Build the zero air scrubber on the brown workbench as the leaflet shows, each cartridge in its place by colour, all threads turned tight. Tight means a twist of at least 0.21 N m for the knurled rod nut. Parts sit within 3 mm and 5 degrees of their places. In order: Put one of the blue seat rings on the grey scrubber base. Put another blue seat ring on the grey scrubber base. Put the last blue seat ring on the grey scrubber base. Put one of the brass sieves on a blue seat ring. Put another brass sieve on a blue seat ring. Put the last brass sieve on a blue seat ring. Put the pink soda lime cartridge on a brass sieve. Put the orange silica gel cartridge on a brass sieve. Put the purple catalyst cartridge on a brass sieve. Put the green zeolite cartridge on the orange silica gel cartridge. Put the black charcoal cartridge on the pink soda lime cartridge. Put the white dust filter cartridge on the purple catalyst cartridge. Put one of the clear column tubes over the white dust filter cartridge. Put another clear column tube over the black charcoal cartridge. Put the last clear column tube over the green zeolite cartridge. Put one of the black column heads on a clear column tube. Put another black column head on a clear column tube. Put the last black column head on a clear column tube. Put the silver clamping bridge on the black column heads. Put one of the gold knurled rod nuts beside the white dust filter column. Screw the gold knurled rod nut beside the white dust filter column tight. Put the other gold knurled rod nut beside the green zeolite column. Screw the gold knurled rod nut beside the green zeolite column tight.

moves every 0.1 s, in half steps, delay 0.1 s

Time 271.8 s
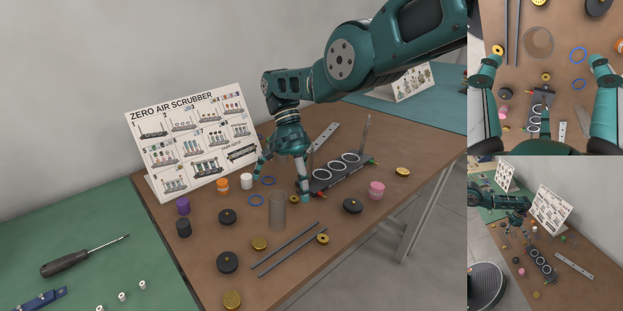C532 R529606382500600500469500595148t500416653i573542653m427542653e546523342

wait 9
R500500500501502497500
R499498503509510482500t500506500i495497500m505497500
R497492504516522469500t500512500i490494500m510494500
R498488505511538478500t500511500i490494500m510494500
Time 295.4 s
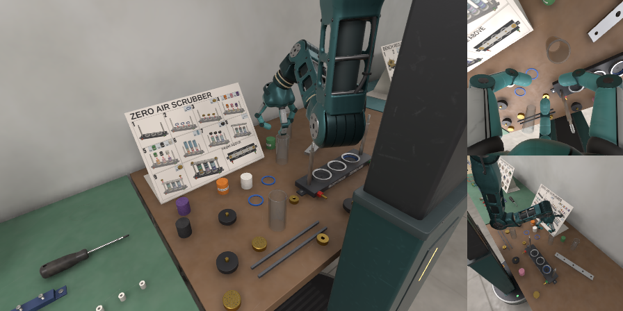C532 R524599434501600500594499465049t500467637i528516637m471516637e550560367

R412536500501480502500
R441524499502488504500
R470514499
hold
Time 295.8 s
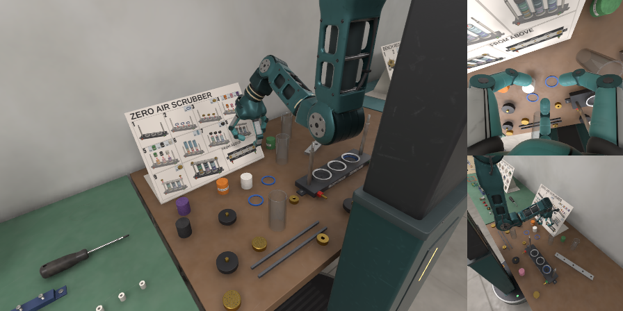C532 R508606434501600500597499477049t500467637i528516637m471516637e550560370

hold
R500500500
B499500500
B491500500
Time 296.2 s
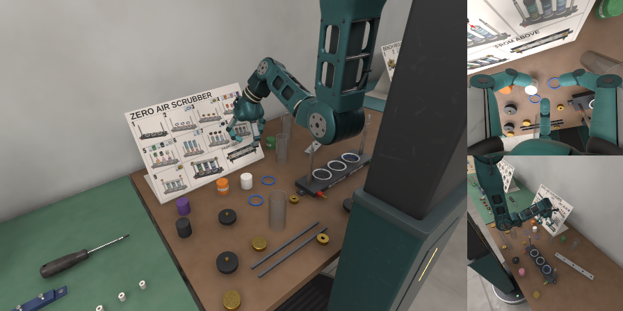C532 R507606434500600500597500477049t500467637i528516637m471516637e550560370

B476500500
B461500501
B452500501
B452500501
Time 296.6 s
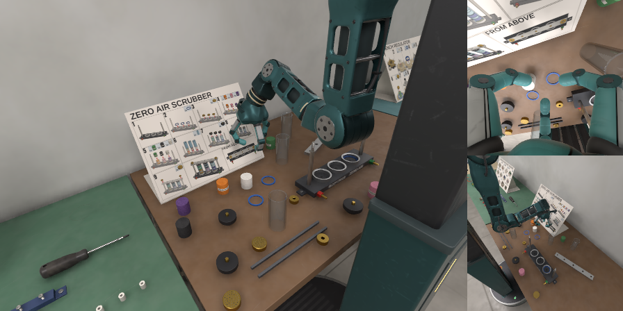C532 R511607428500600500597499477049t500467637i528516637m471516637e555560363

B458500501
B471500501
B488500500
hold
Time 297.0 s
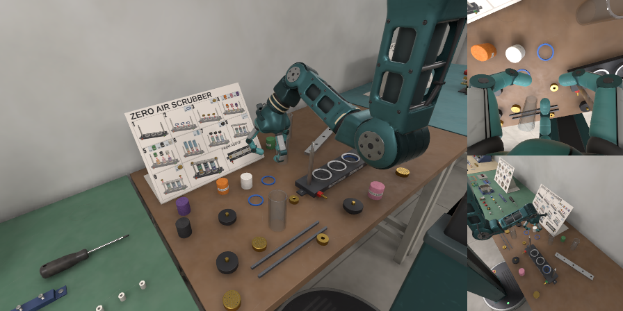C532 R523606410500600501597501477049t500467637i528516637m471516637e565560348

hold
hold
hold
hold
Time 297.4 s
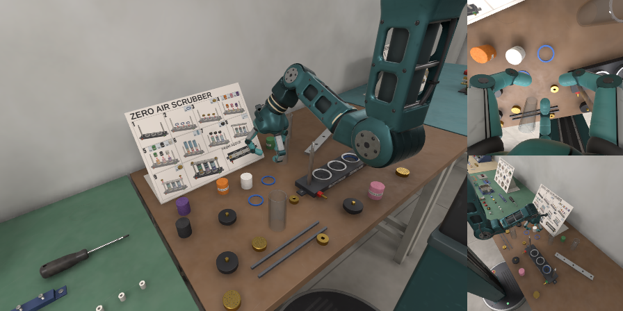C532 R522606412500600500597500477049t500467637i528516637m471516637e565560348

hold
hold
hold
R491514491500496500500
